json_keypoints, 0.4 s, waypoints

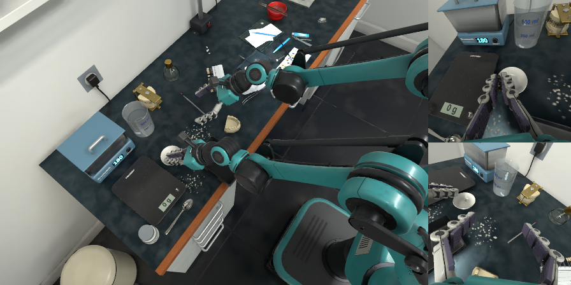R 804 25 125, 60 48 -65, 62 -78 0, 102. L 780 219 70, 72 27 -64, 34 -94 0, 9. Camera 415 401 887, 30 -34 -89, -80 -60 -4
{"right": {"points": [732.8, -31.9, 202.3, 766.4, 73.2, 125.1, 842.5, -22.6, 124.7]}, "left": {"points": [693.3, 187.1, 146.6, 784.6, 205.5, 69.6, 774.7, 232.6, 69.7]}}

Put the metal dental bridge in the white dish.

{"right": {"points": [732.8, -32.0, 202.2, 766.5, 73.1, 125.0, 842.5, -22.8, 124.6]}, "left": {"points": [688.9, 164.0, 145.8, 781.2, 176.1, 68.8, 773.3, 203.4, 68.9]}}
